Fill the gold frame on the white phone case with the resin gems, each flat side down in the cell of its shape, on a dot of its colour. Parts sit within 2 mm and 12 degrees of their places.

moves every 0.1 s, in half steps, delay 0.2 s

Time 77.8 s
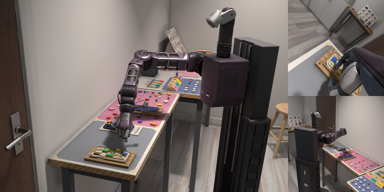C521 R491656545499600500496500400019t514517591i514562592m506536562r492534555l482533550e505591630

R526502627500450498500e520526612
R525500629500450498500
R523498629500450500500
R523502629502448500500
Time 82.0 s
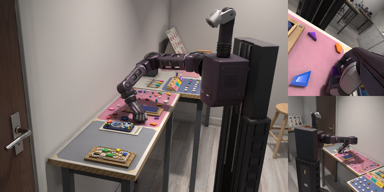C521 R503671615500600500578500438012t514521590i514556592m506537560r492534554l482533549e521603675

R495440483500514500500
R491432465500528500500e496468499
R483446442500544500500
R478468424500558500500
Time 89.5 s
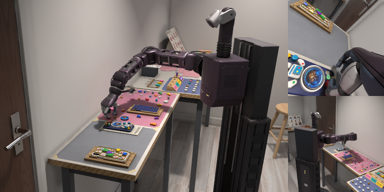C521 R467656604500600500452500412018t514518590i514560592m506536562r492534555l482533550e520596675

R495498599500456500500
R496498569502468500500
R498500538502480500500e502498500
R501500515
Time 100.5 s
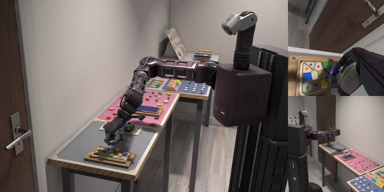C521 R478656527500600500416500446009t514523590i515553591m505536560r492534554l482533549e514594604

R500520500
R498520502
R500518502500502500500
R500512500
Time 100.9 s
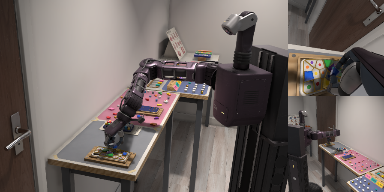C521 R477660528500600499415500447009t514523590i515553591m505536560r492534554l482533549e514596603

R502508498
hold
R502500498
hold
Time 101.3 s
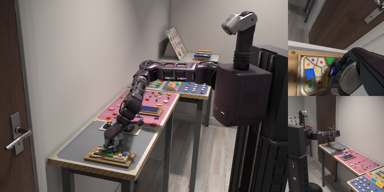C521 R477663528500600499415500447009t514523590i515553591m505536560r492534554l482533549e514598603

hold
Ri500499500
Ri500499500
Rt500498500i500502500
Rt500497500i500503499
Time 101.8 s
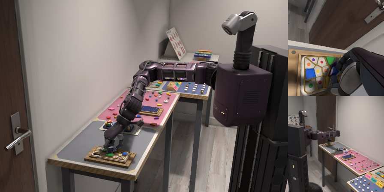C521 R477663528500600499415500447009t514523590i515553592m505536560r492534554l482533549e514598603

Ri500502500
Rt500500501i499503500m500500501r500500501
Rt500501500l500500501
Rt500501500m500500502
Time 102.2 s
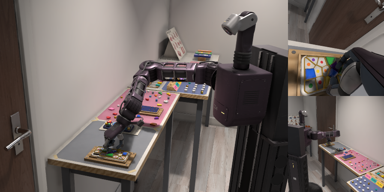C521 R477663528500600499415500447013t514522590i514557591m505536561r492534555l482533549e514598603

Ri500501500r500500501l500500501
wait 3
R502478498
R502460498
R502462498
R502476498
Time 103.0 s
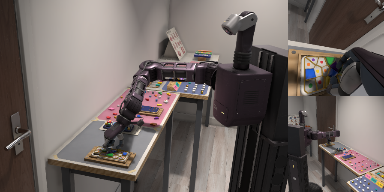C521 R477661528500600499415500447013t514522590i514558591m505536562r492534555l482533550e514596604

R500488498
hold
hold
hold
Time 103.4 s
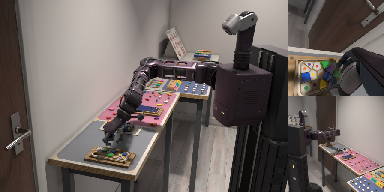C521 R477656528500600499415500447013t514522590i514558591m505536562r492534555l482533550e514594604

hold
hold
hold
hold
hold
hold
hold
hold
hold
R502498500
hold
hold
hold
R502500498
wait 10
R499498514502508500500t500498500i500502500
R495498534502518500500
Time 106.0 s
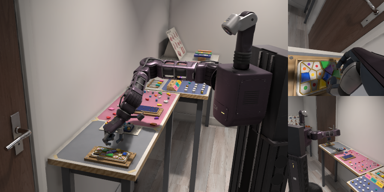C521 R477657528500600499415500447013t514522590i514558591m505536562r492534555l482533550e514594604

R491498564502532500500
R486500589500546500500
R482500609500556500500e526500554
R478500618502560500500e528496553
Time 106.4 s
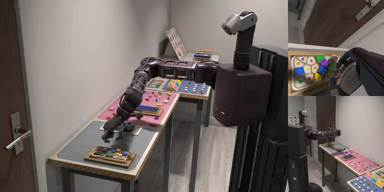C521 R475656538500600500407500463016t514520590i514559591m505536562r492534555l482533550e517595611

R478498618502562500500e529500549
R478498618500562500500e529498547
R480500620500562500500
R480500620502562500500e524494533
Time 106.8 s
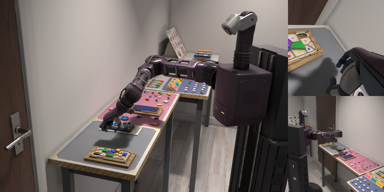C521 R470656562500600500400500506016t514520590i514559591m505536562r492534555l482533550e523595622

R478498620502564500500
R478498618502562500500
R478500620502562498500
R478498620502562500500
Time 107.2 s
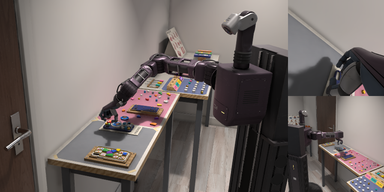C521 R466656585500600500410500544016t514520590i514559591m505536562r492534555l482533550e527594627

R478498620502562500500
R478498618502562500500
R480498610500560500500
R482498598500552500500
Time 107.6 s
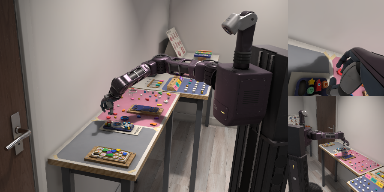C521 R461657614501600500443501582016t514520590i514559591m505536562r492534555l482533550e530595630

R488498571502536500500
R493498544502522500500
R498498518502510500500
hold
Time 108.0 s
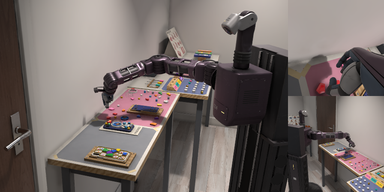C521 R457657632501600499473501596016t514520590i514559591m505536562r492534555l482533550e527595627

hold
hold
R500498498e496492497 B501502497
B503510490
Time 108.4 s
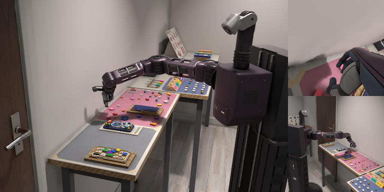C521 R457657634501600500476500597016t514520590i514559591m505536562r492534555l482533550e527595627

B506521479
B510532468
B513542458
B516550450
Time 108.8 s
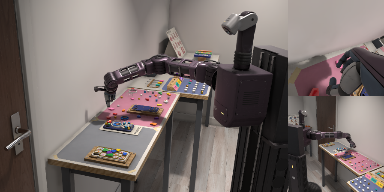C521 R462657635501600500482500598016t514520590i514559591m505536562r492534555l482533550e531594623

B518555443
B520558440
B521561438
B521561438
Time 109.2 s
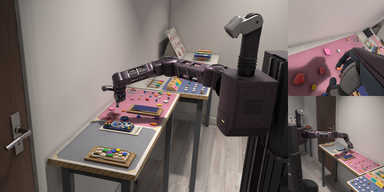C521 R477656634501600500498500600016t514520590i514559591m505536562r492534555l482533550e543594611

B520558439
B519554443
B516549450
B513542458
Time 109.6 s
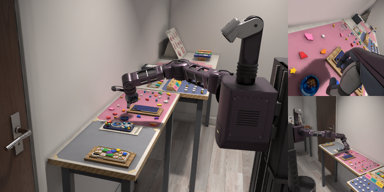C521 R491656631501600500515500599016t514520590i514559591m505536562r492534555l482533550e552594599

B510533466
B507521477
B503511489
hold
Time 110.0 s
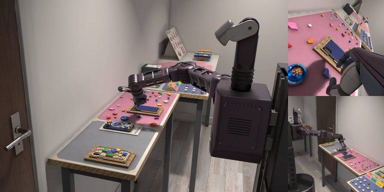C521 R501656627501600500527500596016t514520590i514559591m505536562r492534555l482533550e558594586

hold
hold
hold
R499500496
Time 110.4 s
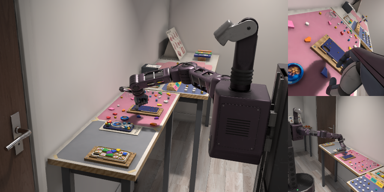C521 R502657628501600499528500596016t514520590i514559591m505536562r492534555l482533550e559594586

R499516496
R501534496e489506496
R499544496e485510493
R499542496e485512493
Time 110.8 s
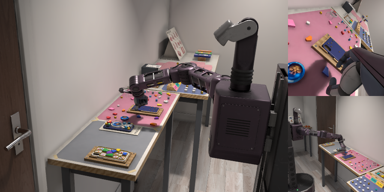C521 R502660627501600499528500596016t514520590i514559591m505536562r492534555l482533550e557595585

R499534496e491518494
R501522496e495514497
R502510498
hold
